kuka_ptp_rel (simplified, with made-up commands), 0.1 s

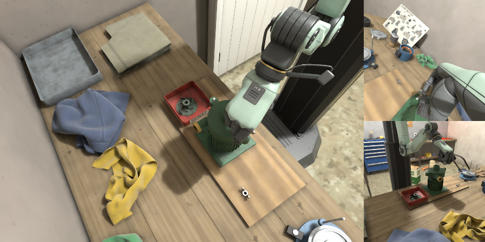R joints -21 2 128 -1 -92 1, 506 178 198, 0 0 -100, 95 32 0, 3, tips 22 38 129, 24 67 131, 8 52 83, -14 50 73. Torso joints 771. Camera 740 350 756, -16 -45 -88, -87 48 -8

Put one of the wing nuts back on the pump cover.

PTP_REL {A1 -0.03, A2 -0.47, A3 -0.55, A4 -0.02, A5 1.03, A6 0.04}
GRIP(0.0)
